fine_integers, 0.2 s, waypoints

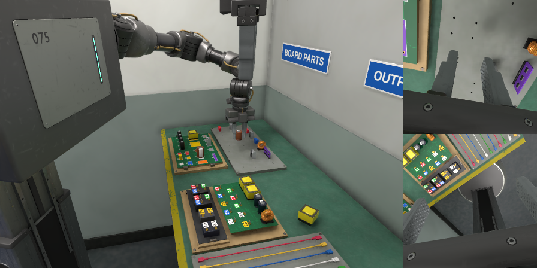R 456 8 488, 0 0 -100, 0 -100 0, 110. L 412 569 93, 0 -1 -100, 92 38 -1, 30. Base. Camera 473 -439 564, -20 89 -42, 98 20 -3
45634,809,48794,31407,4,7,11000,41205,56948,9263,17421,26143,-142,3002,0,0,0

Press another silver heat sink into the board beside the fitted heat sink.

45655,772,48786,31420,3,-5,11000,45458,55287,8555,17429,26146,-93,3002,-4,1,-4
